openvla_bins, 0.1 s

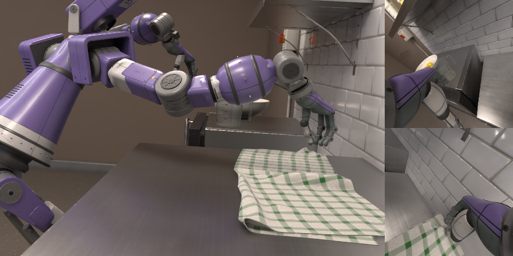R 323 33 1180, -2 99 16, 92 -5 39, 8, tips 13 39 122, 22 61 126, 3 62 125, -13 64 123. L -32 -183 1682, -6 99 15, -75 6 -66, 96, tips 15 12 123, 21 -106 124, 4 -106 125, -13 -107 122. Camera 1144, 6 -99 -15

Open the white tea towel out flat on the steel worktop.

128 128 128 128 128 128 117 128 127 128 128 128 128 128 131 128 128 126 127 128 128 128 128 128 128 255 128 128 128 128 128 128 128 128 128 128 128 128
